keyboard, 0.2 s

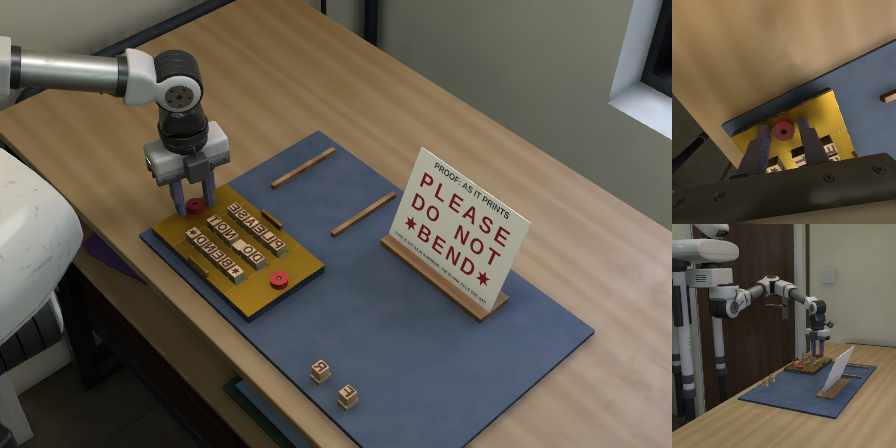R -212 992 1011, 0 100 0, 88 0 48, 35. Base. Camera 1036, 0 72 70, 100 0 0

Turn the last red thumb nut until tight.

> q18 x35
